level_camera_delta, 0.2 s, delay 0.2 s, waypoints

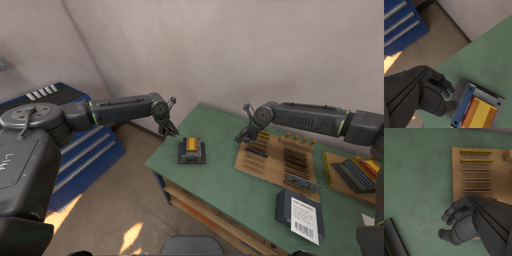R 220 494 396, -69 70 -15, 63 70 35, 14, tips 13 26 104, 19 53 105, 5 53 105, -9 34 55, -18 33 50. L -81 473 418, 63 76 -14, 67 -63 -40, 13, tips 13 -26 105, 20 -52 105, 5 -52 106, -8 -34 55, -18 -32 50. Base. Head 0 46. Camera 1462, 0 72 69, 100 0 0

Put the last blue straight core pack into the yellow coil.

R559503494516475474501t500500500i500500500m500500500r500500499l500500500 L523478520516530517501t500500500i500500500r500500499l500500500 B500500501 E501500
